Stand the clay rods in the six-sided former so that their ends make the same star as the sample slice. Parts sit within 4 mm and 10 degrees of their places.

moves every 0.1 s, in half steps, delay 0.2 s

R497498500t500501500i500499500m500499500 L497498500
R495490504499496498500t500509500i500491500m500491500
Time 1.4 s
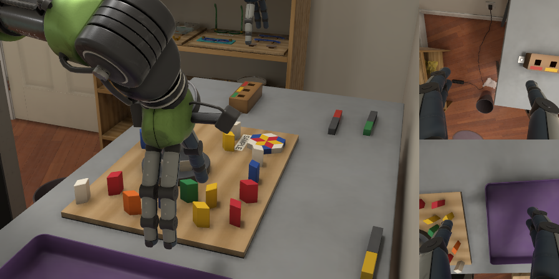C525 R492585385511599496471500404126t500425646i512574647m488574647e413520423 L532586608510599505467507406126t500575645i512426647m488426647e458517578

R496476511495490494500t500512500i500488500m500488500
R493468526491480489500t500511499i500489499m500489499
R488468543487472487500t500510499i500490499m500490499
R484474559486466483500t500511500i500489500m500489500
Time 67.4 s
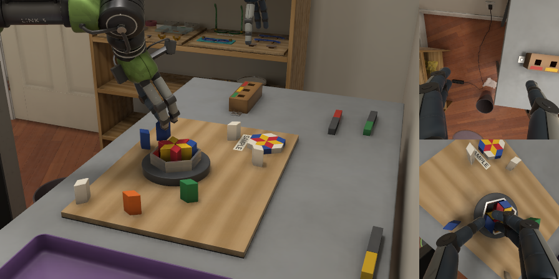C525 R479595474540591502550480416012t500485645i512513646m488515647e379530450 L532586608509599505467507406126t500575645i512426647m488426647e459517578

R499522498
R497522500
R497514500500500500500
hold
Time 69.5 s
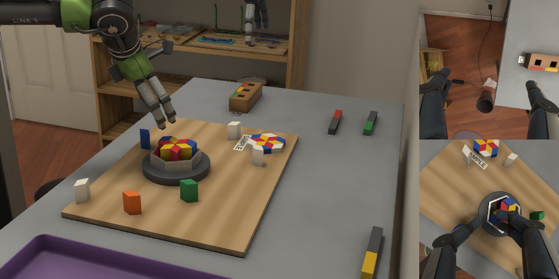C525 R476596478543590495535478409025t500478646i512520646m488521647e375530449 L532586608509599505467507406126t500575645i512426647m488426647e459517578

R455532559503542488500
R462538551501536489500
R472530535502524493500
hold
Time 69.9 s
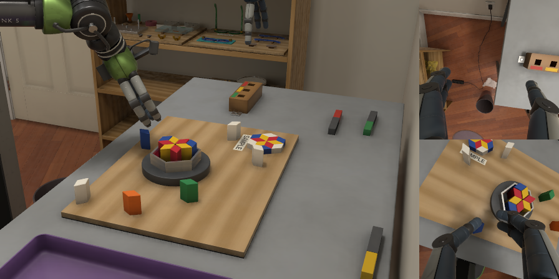C525 R470600488547587484510477403026t500478646i512521646m488521647e368529445 L532586608509599505467507406126t500575645i512426647m488426647e459517578

hold
hold
hold
hold
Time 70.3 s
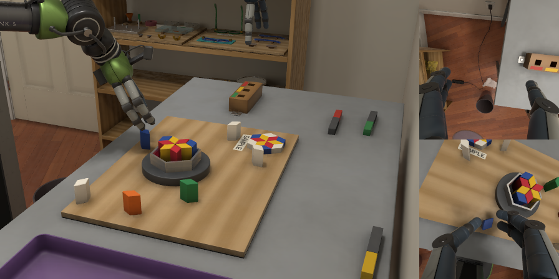C525 R467603491547586481502477403026t500478646i512521646m488521647e368529443 L532586608509599505467507406126t500575645i512426647m488426647e459517578

R499512498499500498500
R499524498
R499530498
R496528498
R496520498
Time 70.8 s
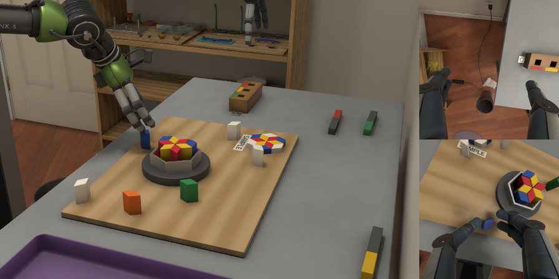C525 R467605491548586481502477403026t500478646i512521646m488521647e369529443 L532586608509599505467507406126t500575645i512426647m488426647e459517578

hold
hold
R497500500502500499500t500505500i500496500m500495500
hold
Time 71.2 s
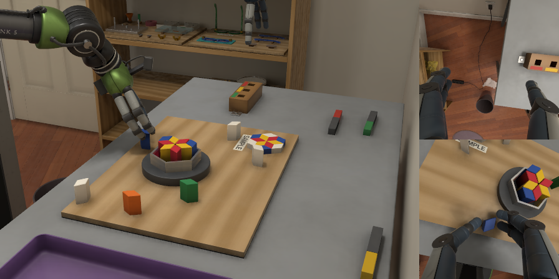C525 R467608491548586480502477403026t500478646i512521646m488521647e369530444 L532586608509599505467507406126t500575645i512426647m488426647e459517578

Rt500505500i500496500m500494500
Rt500504500i500496500m500495500
Rt500502499i500499500m500498499
Rt500503499i500498500m500498499
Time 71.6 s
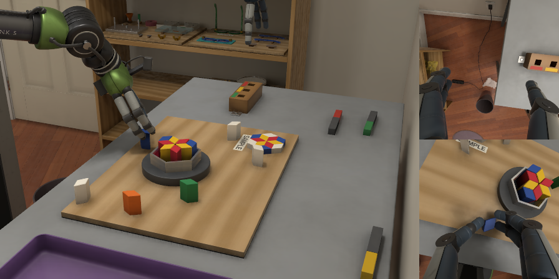C525 R467609491548585481502477403016t500483646i512517646m488516647e369530444 L532586608509599505467507406126t500575645i512426647m488426647e459517578

R499496498t500503499m500497499
R497478497500498500500
R499454493500494500500
R509430473500484500500
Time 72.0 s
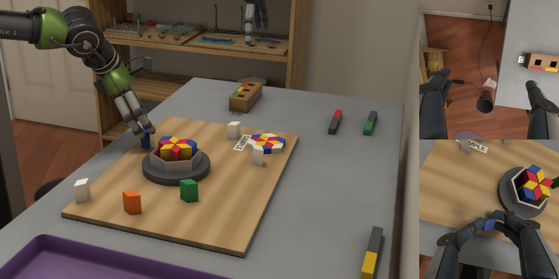C525 R467608491548585481502477403013t500485645i512515646m488515647e369530444 L532586608509599505467507406126t500575645i512426647m488426647e459517578

R520416448498472501500
R532422418498462501500
R540438396497456500500
R547460383497454500500
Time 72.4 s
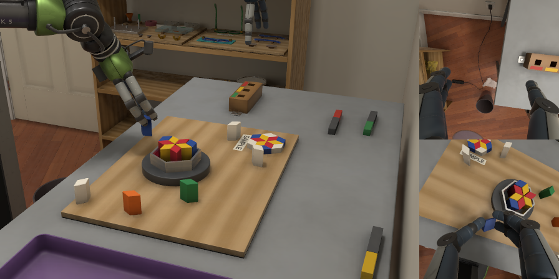C525 R469598486550586486511477403013t500485645i512514646m488515647e366529443 L532586608509599504467507406126t500575645i512426647m488426647e459517578

R550480378497452500500
R545498387497458500500
R537508406497464500500
R522510438
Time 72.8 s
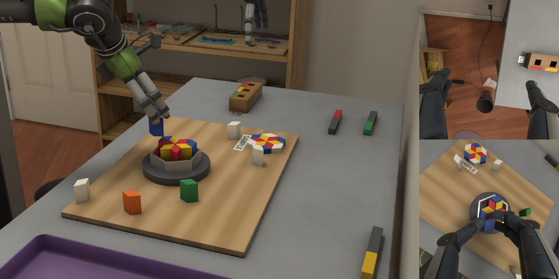C525 R477592469552586498536476410013t500485645i512514646m488515647e367529448 L532586608509599504467507406126t500575645i512426647m488426647e459517578

R509506467498488501500
hold
hold
hold
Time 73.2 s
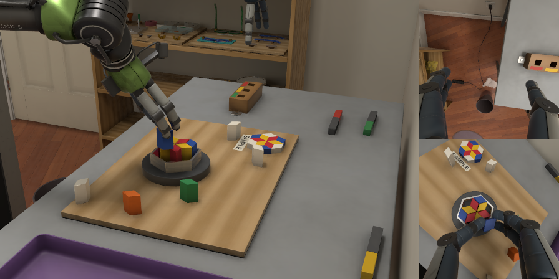C525 R481593459552586504547476415012t500485645i512514646m488515647e374530450 L532586608509599505467507406126t500575645i512426647m488426647e459517578

R499500498
hold
R499502498
R499506498500498500500
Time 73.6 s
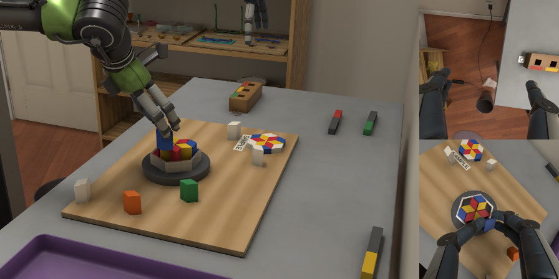C525 R480593459551586504547476415012t500485645i512514646m488515647e375530450 L532586608509599504467507406126t500575645i512426647m488426647e459517578

R499510498
R500514500
R503516503
R505518506
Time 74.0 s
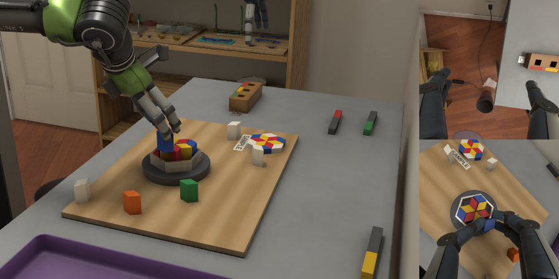C525 R481594459551586504548476416012t500485645i512514646m488515647e375530450 L532586608509599505467507406126t500575645i512426647m488426647e459517578

R505518506
R503520503
R500520500
R499516498
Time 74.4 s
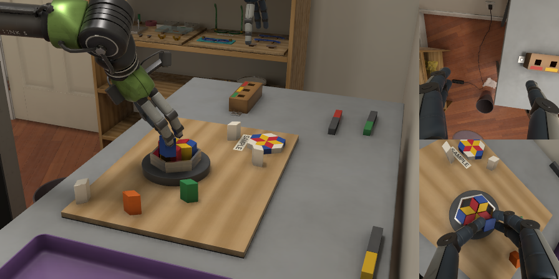C525 R482597460551586504548476416012t500485645i512514646m488515647e377530450 L532586608509599505467507406126t500575645i512426647m488426647e459517578

R496510498
hold
hold
hold
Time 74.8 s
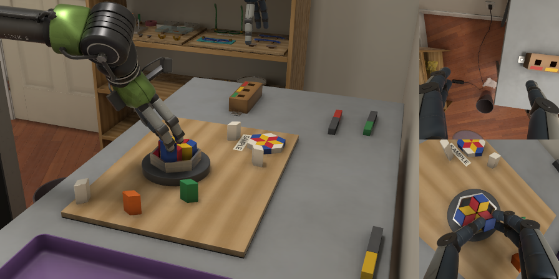C525 R482600460551586504548476416012t500485645i512514646m488515647e377530450 L532586608509599505467507406126t500575645i512426647m488426647e459517578

Rt500501500
Rm500499500
Rt500499500i500501500m500501500
Rt500498500i500503500m500502500
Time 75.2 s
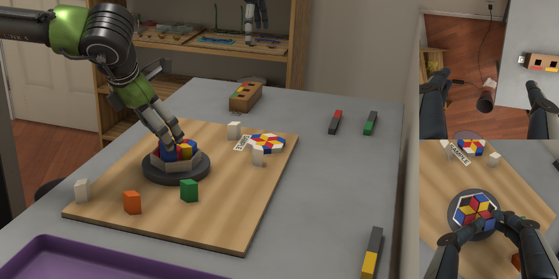C525 R482600460551586504548476416013t500485645i512514646m488515647e377530450 L532586608509599504467507406126t500575645i512426647m488426647e459517578

Rt500497500m500503500
hold
hold
hold
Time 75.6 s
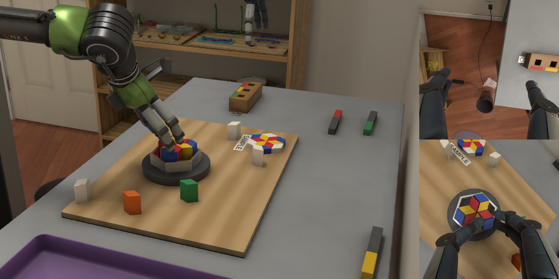C525 R482600460551586504548476416017t500483645i512517646m488517647e377530450 L532586608509599505467507406126t500575645i512426647m488426647e459517578

R499496498
R499482498
R493468495t500496500i500503500m500503500
R469468484500492500500i500504500
R441480465501486502500
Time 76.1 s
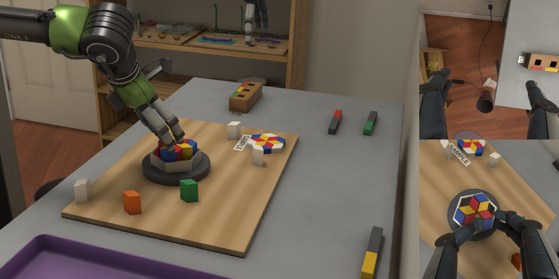C525 R482599460551586504548476416019t500482645i512517646m488518647e377530450 L532586608509599505467507406126t500575645i512426647m488426647e459517578

R416492449500480503500
R402502442500480503500
R397508439500480503500
R394514439500480503500
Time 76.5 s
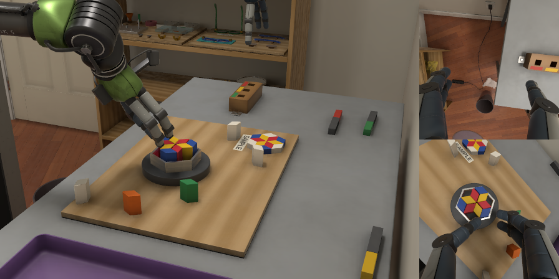C525 R475596456550586508553476419026t500478645i512521646m488521647e372530451 L532586608509599504467507406126t500575645i512426647m488426647e459517578

R394520439500480503500
R400526442500482503500
R414532451500486503500
R433534461500488503500
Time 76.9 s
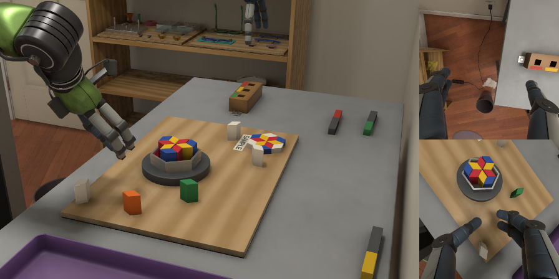C525 R458597446548587513562477425026t500478645i512521646m488521647e363529456 L532586608509599504467507406126t500575645i512426647m488426647e459517578

R457528475
hold
hold
hold
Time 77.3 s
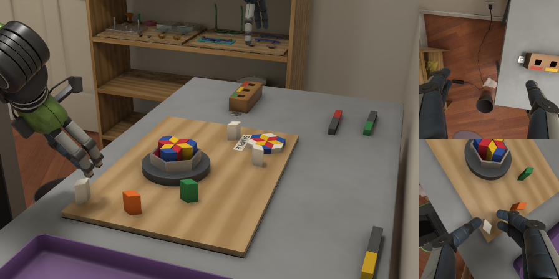C525 R447602440546587517568478430026t500478645i512521646m488521647e361528460 L532586608509599504467507406126t500575645i512426647m488426647e459517578

hold
hold
R497510500
R496522498
R496530498
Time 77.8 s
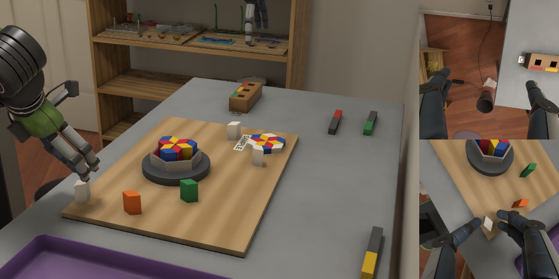C525 R446603439545587517568478430026t500478645i512521646m488521647e361528460 L532586608509599505467507406126t500575645i512426647m488426647e459517578

R497528497
R499520498
hold
hold
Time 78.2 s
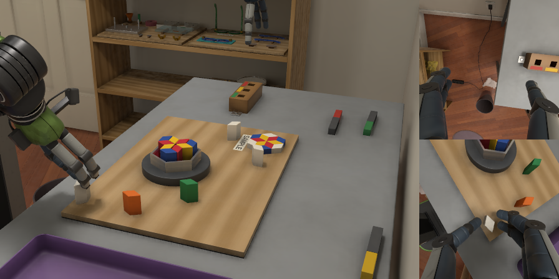C525 R446607439545587517568478430026t500478645i512521646m488521647e362528460 L532586608509599505467507406126t500575645i512426647m488426647e459517578

Rt500504500i500496500m500494499
Rt500505500
Rt500505500i500495500m500494499
Rt500505500i500495500m500495500
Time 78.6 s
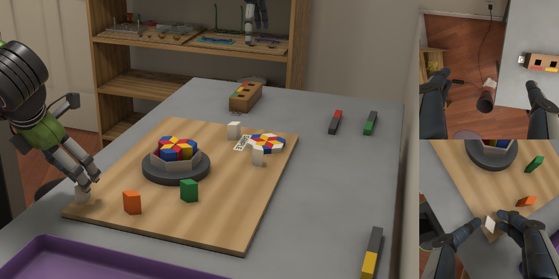C525 R446609439545587517568478430026t500478645i512521646m488521647e363528460 L532586608509599505467507406126t500575645i512426647m488426647e459517578

Rt500501500i500499500m500499500
Rt500502499i500499499m500498499
R497496500t500502499
R497480500t500503499i500498500m500497499
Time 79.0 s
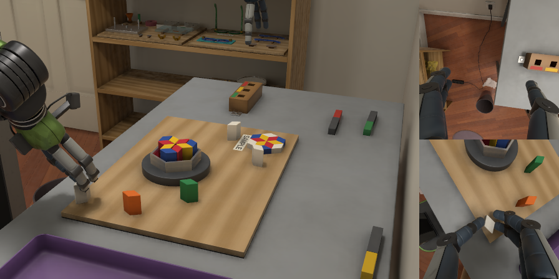C525 R446609439545587517568478430014t500484646i512515646m488515647e363528460 L532586608509599505467507406126t500575645i512426647m488426647e459517578

R500458500
R508428504500502500500
R519406511500506500500
R539398520500508500500
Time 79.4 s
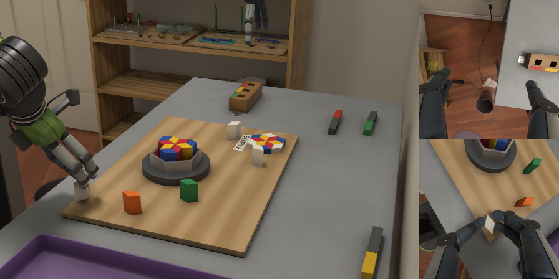C525 R446606439545587517568478430013t500485645i512514646m488515646e362528460 L532586608509599505467507406126t500575645i512426647m488426647e459517578

R559400529500512500500
R580412539500512500500
R592426544502514499500
R600440551502514499500
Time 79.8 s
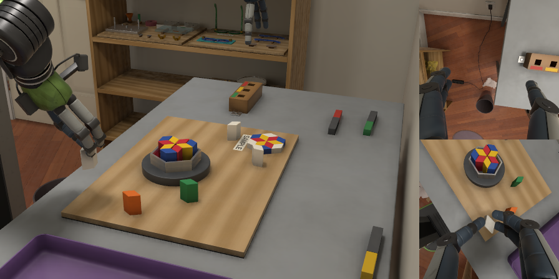C525 R451591442546588514566478428012t500485645i512513646m488515646e361528459 L532586608509599504467507406126t500575645i512426647m488426647e459517578

R605450554502516499500
R609460556500516500500
R612470556499516498500
R609482556499518498500
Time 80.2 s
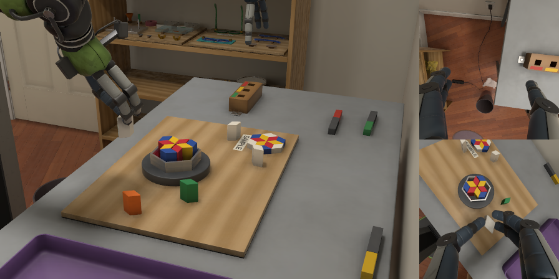C525 R465581448547588511560478423012t500485645i512513646m488515646e368530453 L532586608509599505467507406126t500575645i512426647m488426647e459517578

R601498552500518497500
R570536536502514499500
R538574518
R511592504
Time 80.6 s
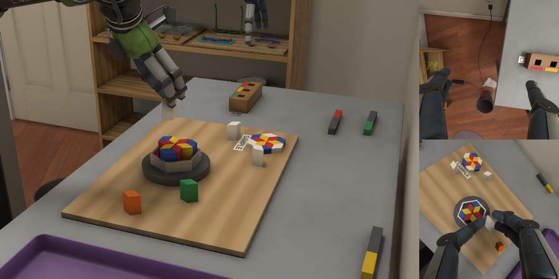C525 R485577458547588505552477418012t500485645i512513646m488515646e382530449 L532586608509599505467507406126t500575645i512426647m488426647e459517578

R499586498
R496558498
hold
hold
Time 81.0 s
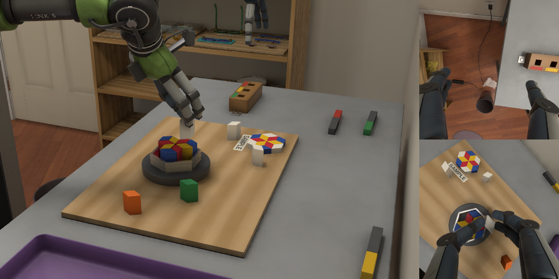C525 R491589460547588504549477416012t500485645i512513646m488515646e386530449 L532586608509599505467507406126t500575645i512426647m488426647e459517578

hold
hold
hold
R496502498500500497500
